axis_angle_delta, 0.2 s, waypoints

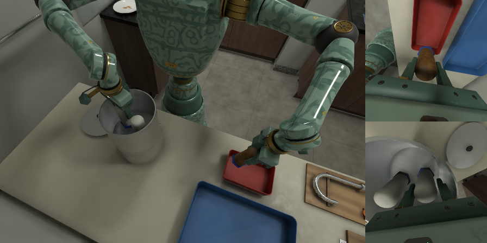R 496 -31 226, 0 0 -100, -29 -96 0, 53. L 464 440 181, 0 -27 -96, 100 0 0, 45. Base. Camera 767 314 773, -49 -20 -85, -38 92 0

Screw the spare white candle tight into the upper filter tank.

right position: 0.1 0.0 0.1; rotation: 0.01 -0.01 -1.00 3.1; gripper: 4.5
left position: 0.0 0.0 0.1; rotation: 0.22 -0.30 -0.93 0.7; gripper: 3.5
base: 0.0 0.0 0.0
